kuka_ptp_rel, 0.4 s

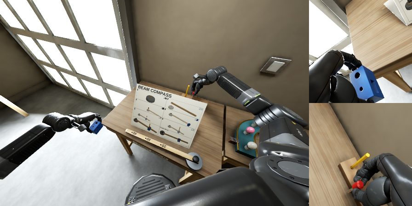R joints 49 60 -44 79 64 -64 20, 540 -446 158, -9 10 -99, 99 -13 -11, 10, tips 15 34 124, 24 60 125, 6 60 125, -10 43 56, -22 42 51. L joints 43 55 -57 97 63 -48 2, 494 253 78, 1 0 -100, -83 55 -1, 60, tips 15 -7 124, 24 -81 125, 6 -82 125, -10 -43 56, -22 -42 51. Torso joints 385. Base. Head -15 47. Camera 69 -21 657, 66 -18 -73, -26 -97 0

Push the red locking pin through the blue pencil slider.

R: PTP_REL {A1 -0.01, A2 0.05, A3 0.02, A4 0.16, A5 -0.03, A6 -0.06, A7 0.11}
R: GRIP(0.0)
R: SET_index({index_x -0.1, index_y 1.1, index_z -0.1})
R: SET_middle({middle_x 0.2, middle_y 1.9, middle_z 0.6})
L: PTP_REL {A1 1.18, A2 -10.82, A3 -2.14, A4 2.27, A5 -10.81, A6 -6.12, A7 9.68}
L: GRIP(45.5)
